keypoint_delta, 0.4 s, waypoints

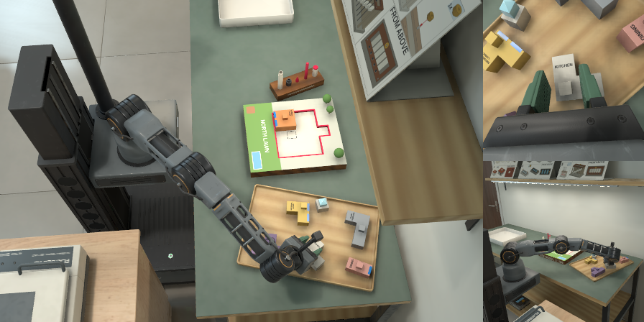R 168 1427 553, 56 65 52, 67 1 -74, 42. Base. Camera 1485, -2 86 51, 100 2 0

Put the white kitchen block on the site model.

R500502500527501470473500529 B500500500
